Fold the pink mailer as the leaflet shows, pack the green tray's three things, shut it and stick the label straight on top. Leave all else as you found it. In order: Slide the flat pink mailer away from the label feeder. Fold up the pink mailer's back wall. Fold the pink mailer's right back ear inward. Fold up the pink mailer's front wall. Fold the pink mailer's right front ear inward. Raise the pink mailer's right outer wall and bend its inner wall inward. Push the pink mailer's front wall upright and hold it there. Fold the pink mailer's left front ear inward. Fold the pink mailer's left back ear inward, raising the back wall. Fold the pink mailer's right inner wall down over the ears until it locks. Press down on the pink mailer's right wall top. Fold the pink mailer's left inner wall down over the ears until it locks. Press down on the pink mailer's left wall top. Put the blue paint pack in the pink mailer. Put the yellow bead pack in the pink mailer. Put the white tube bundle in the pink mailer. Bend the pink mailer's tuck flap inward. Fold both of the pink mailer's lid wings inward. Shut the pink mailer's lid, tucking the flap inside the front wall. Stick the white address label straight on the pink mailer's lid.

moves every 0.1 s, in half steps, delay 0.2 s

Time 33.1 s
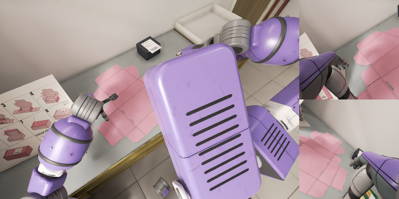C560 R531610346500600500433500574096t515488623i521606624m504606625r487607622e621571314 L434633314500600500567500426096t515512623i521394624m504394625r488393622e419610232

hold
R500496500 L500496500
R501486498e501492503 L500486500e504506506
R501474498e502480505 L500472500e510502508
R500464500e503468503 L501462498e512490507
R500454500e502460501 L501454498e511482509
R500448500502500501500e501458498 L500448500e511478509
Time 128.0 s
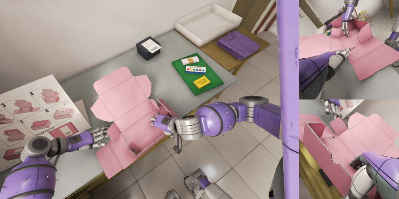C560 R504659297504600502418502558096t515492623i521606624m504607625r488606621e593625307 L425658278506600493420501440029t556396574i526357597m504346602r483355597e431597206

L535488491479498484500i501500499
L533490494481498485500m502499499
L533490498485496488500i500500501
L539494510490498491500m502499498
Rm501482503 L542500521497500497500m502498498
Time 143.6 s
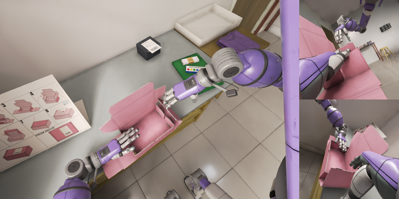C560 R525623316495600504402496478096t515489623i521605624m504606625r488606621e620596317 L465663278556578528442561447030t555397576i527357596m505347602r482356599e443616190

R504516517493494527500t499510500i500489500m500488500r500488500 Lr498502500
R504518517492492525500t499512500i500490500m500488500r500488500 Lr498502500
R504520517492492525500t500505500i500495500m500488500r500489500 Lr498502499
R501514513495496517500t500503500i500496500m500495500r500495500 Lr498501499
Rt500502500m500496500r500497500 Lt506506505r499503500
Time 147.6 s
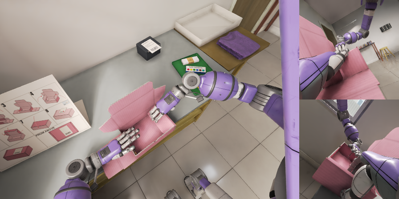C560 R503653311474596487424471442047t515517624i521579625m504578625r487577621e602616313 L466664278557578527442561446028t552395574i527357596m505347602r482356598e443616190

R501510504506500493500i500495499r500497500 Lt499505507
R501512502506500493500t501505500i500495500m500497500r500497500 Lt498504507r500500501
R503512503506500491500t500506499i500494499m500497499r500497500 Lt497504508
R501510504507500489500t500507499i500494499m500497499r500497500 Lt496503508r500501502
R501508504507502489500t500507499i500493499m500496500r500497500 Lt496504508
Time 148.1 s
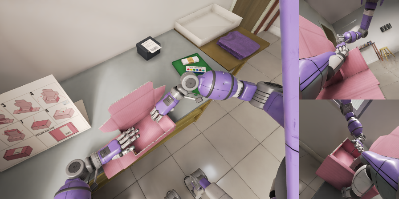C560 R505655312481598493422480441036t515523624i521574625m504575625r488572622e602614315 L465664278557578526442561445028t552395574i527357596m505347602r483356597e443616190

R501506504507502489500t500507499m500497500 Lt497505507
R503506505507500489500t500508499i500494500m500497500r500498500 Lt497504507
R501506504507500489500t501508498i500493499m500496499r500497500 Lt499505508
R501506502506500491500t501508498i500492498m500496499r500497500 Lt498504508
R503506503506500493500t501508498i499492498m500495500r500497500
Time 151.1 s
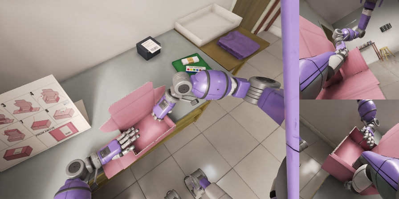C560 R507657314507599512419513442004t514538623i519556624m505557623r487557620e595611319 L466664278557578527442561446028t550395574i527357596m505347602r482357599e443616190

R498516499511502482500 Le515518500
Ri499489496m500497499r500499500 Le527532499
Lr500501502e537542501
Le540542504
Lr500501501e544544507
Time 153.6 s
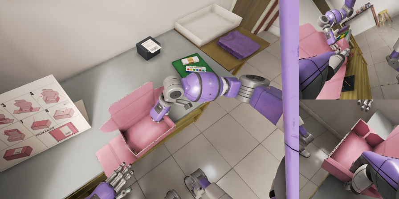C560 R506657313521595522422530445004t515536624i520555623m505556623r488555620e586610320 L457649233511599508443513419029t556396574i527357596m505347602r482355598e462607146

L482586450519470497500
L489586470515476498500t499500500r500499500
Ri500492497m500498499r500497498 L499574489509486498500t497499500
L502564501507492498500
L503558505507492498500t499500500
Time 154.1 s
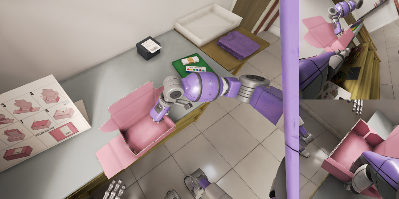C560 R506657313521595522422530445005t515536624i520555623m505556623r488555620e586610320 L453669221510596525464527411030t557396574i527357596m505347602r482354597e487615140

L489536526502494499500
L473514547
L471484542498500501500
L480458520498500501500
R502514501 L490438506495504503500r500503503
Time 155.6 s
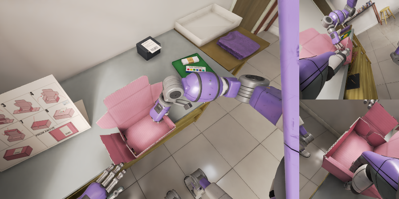C560 R506657313521595522422530445005t515537624i521556623m505557623r488555620e586610320 L452646237509599512441515421030t555396574i527357596m504346601r482356598e462608148

L522478537497520503500r500502501
L528482542494522507500r500499497
L533486548492522508500
L537492547491520510500r500495493
L542502544488512513500r500495493
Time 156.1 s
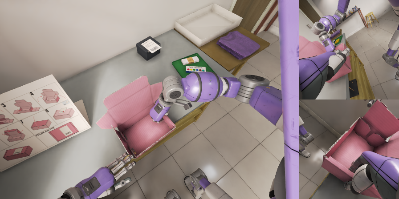C560 R506657313521595522422530445005t515537623i521556624m505557623r488556620e586610320 L458640246506600505426508433029t555396574i527357596m504347602r482359602e447601157

R502514501501500498500 L530508526r500495492
L493502496505500495500r500495492
L453496467515500483500r500495492e515464444
L424494449516500477500r500497493e527476437
Rm500497500r501496498 L415498447516500477500r500497493
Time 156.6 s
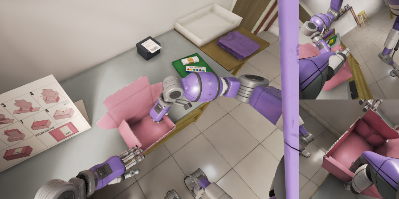C560 R506657313521595522422530445005t515537623i521556624m505557623r488556620e586610320 L462639251503600502421504438029t555396574i527357596m504347602r482356599e440599167

L421510455518500478500
L432520468518500480500r500500499
L434526477518500478500r500502504
L437528488516500479500
L439534495516500479500r500503505
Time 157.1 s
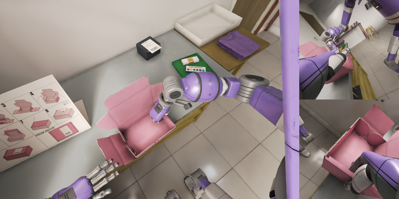C560 R506657313521595522422530445005t515537623i521556624m505557623r488556620e586610320 L443641240523595519425530441029t555396574i527357596m504347602r482354593e447601157

L451530500513500483500r500501502
L475518502507500489500
L493504502
Lr500499500
hold
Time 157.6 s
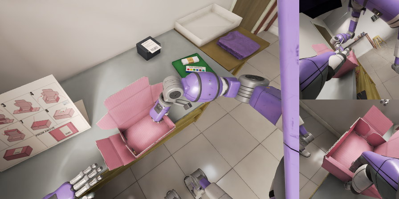C560 R506657313521595522422530445005t515537623i521556624m505557623r488556620e586610320 L432647240538588529431548446029t555396574i527357596m504347602r483356598e446608165

Lt502501501i499501502
Lt516514509i498507509m500504505r500501501
Lt523541526i496518517m500515513r501508508
Lt506570542i496527521m500530519r503522517
Lt466588542i496526517m500534517r504526518
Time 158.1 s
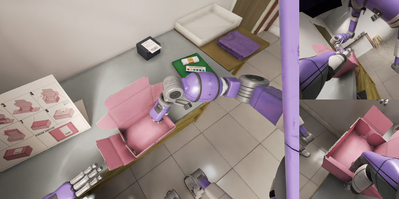C560 R506657313521595522422530445005t515537623i521556624m505557623r488556620e586610320 L432647240537588529431547445033t565403579i526360602m504349605r483356599e446608165

Lt445576525m500530510r504526514
Lt451546507i499511505m500518504r502516507
Lt474523497i500506503r501510504
Lt488509497
hold
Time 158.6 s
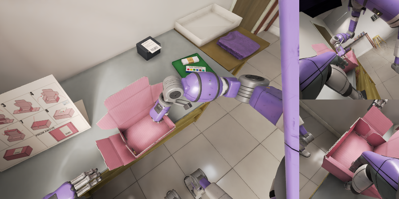C560 R506657313521595522422530445005t515537623i521556624m505557623r488556620e586610320 L432647240537588529431547445096t522506625i521392623m504393625r487390620e446608165

R503512513 L499492502497500505500t497492501i500505501m500505500r500506500
R503510536 L499474502490502514500t499490502i500509501m500511500r500511500
R503508559501502498500 L499458502484502521500t500491501i500511500m500512500r500511500
R504508565 L501452504481502524500t500494500m500510500r500510500e477444484
R504508565501502498500 L503452505481504524500t500496500i500501499m500505500r500505500
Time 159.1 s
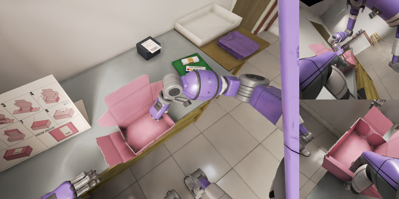C560 R506657318521595522422530445005t515537623i521557624m505557624r488556620e586609321 L432643240531592524427539444086t515504624i521403627m504402625r488401622e445605164

R504508565 L503452505481504524500i500501500m500501500r500503500
R504508565502502499500 L503452505481502524500t500489501i500507501m500503500
R502508563 L505454505484502523500t500498500i500502500m500501500r500501500
R503508559501502498500 L506462516487502519500t500492500i500504500m500503500
R503508550t503527487m500496498r500495497 L508480533491502510500t500504499i500497499m500499500
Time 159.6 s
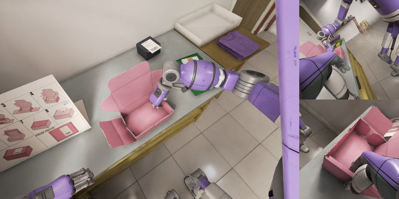C560 R506657334522595522421530446005t515537623i521557624m505557624r488556620e584606323 L432630240509599507420511441069t515494625i521411626m504409625r488408622e439591161

R502508540502502501500 L509496546i500498500m500499500e482508539
R503508536 L509500552500500500500e489552549
R503508544502502499500r500497498 L515502568500502500500
R502508554 L521502586499502502500
R503510546501502498500 L526498598499502504500e487548598
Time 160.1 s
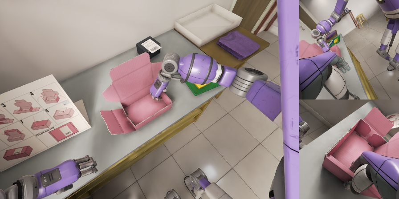C560 R506657345522595521421530447005t516537623i521557624m505557623r488555619e581604324 L434627250502600501419502442073t515497624i521409626m504409625r488408622e435588169

R502512523 L529498596e491534597
R506512508497500505500 L531498595499502504500
R507508504490500516500 L534500591
R509506506484500523500e528508497 L537500590499502502500
R509504506483498525500e528508497 L539500582499502504500
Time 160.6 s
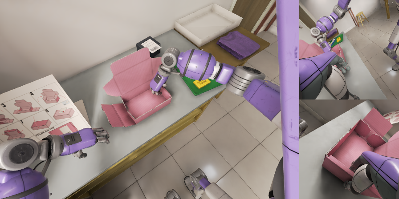C560 R506657352519596519419526447005t516538623i521557624m505557623r487556619e578603324 L442627275500600499417499444073t515497624i521409626m504409625r488408622e432601194

R509502506483498527500e522512493 L542500579
R507500504483500527500t502524489i499489496m500494497e518514492 L546500576499500502500
R505500503487500517500 L555500566499500504500
R501500502494500509500i499486495m500493497 L568504557500500508500
R500500500 L574506550502500509500
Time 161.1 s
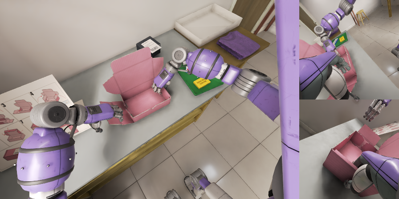C560 R507657352496600504417499444004t516540622i522559625m504558624r487557619e584605323 L453627297497600497417496445073t515497624i521409626m504409625r488408622e436604218

L578508551500500508500
Rt501521490i499485494m500493496 L581512554500500508500
L582514556500500508500
L585518555500500508500
L585518555500500508500
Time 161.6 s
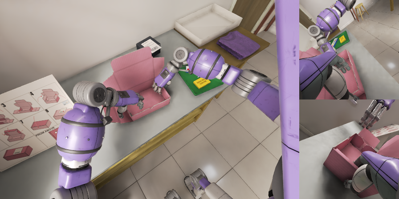C560 R507657353494600502417496444004t516540622i522560625m504558624r487556619e585606323 L474629311489599497417489445073t515497624i521409626m504409625r488408622e443605234

L588520558500500506500
L588520558500500506500
L564514541500500506500
Rt500521491i498485494 L525506515
hold
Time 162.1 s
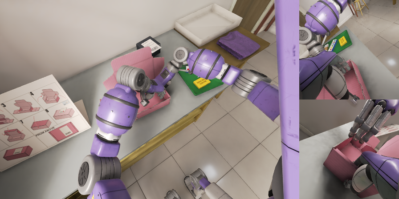C560 R507657353494600502417496444003t517540622i522559625m504558624r487556619e585606323 L496634326482598496418483445073t515497624i521409626m504409625r488408622e457606251

hold
L500500500
hold
hold
R502500499 L500498500
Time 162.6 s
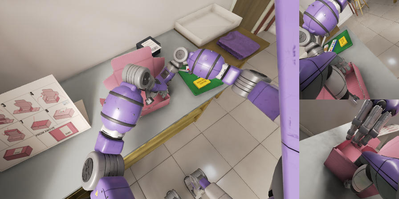C560 R507657353494600502417496444004t516540622i521560625m504558624r487556619e585606323 L498634327482598496419482445073t515497624i521409626m504409625r488408622e459605254

Rt499521490i500484493m501492496
hold
hold
L526508521499516504500
L545516541497528505500
L537520532497522505500
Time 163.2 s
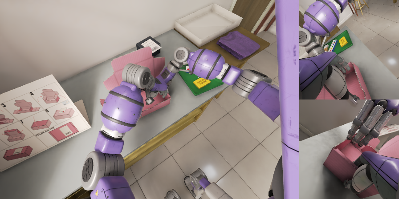C560 R507657352494600502417496444003t516540623i522559625m504558624r487556619e585606323 L498634327482598496419482445073t515497624i521409626m504409625r488408622e459605254

L513520512
R498500499t498520491i498485494r501497499 L498518499
L496518499
L496518499
Rt499516494i500488496m500494497r500497499 L494522498
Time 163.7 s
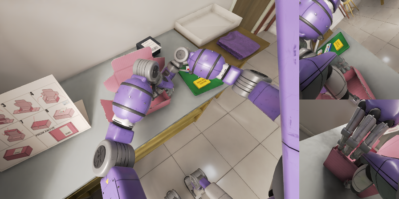C560 R507657352494600502417496444004t516540623i522559625m504558624r488556619e585606323 L504639333478597497412479457073t515497624i521410626m504409625r488408622e467603260

Rt500505498i500496499m500498499r500499500
Rt500499500i500501500m500501500r500501500 L495522497i500497500
Rt500499500m500501500
Rt500498500i500502500m500502500r500502500 L494520498
Rt500498500i500502500m500502500r500503500 Li500496500
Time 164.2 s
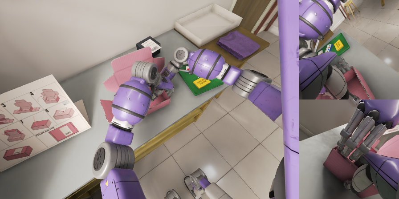C560 R507657352494600502417496444006t516539623i521560625m504559624r488557620e585606323 L504639333480598499412482457072t515497624i521411625m504409625r488408622e466604259

Rt500493500i500505500m500505500r500505500
Rt500492501i500504500m500504501r500505501 Li500495500
Ri500502500m500504501r500505502
Rt499496501 Li500495500
Rr500502501 Li500495500
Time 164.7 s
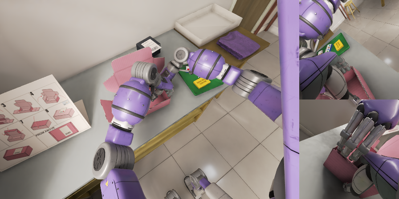C560 R507657352494600502417496444018t516532623i521565625m504564624r488562620e585606323 L504639333481598498412482457072t515497624i521411625m504409625r488408622e466604259

hold
Rr500501500
Li500494500
hold
L494524498
L493528496
R499502502 L493532496
L492534498
Li500494499
